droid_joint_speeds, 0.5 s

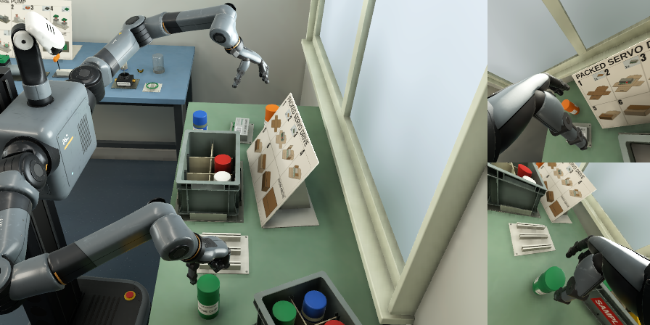R joints 21 77 -8 112 93 -70 -15, 551 -320 1024, 0 0 -100, 70 71 0, 49, tips 17 2 123, 28 91 125, 6 44 75, -13 41 67. L joints 84 92 -64 87 -102 81 -134, 603 390 1174, 0 1 -100, -87 -50 0, 96, tips 17 13 122, 29 -106 123, 6 -107 125, -18 -107 121. Torso joints 648. Base. Camera 650 -1011 1894, -3 79 -61, 100 7 4

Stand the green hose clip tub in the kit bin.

[-0.02, -0.01, -0.01, -0.01, -0.02, 0.03, 0.00, 0.49, 0.000, 0.000, 0.000, 0.000, 0.000, 0.000, 0.000, 0.000, 0.000, 0.000, 0.000, 0.000, 0.00, 0.00, 0.00, 0.00, 0.00, 0.00, 0.00, 0.00, 0.000, 0.000, 0.000, 0.000, 0.000, 0.000, 0.000, 0.000, 0.000, 0.000, 0.000, 0.000, 0.000, 0.000, 0.000, 0.000]
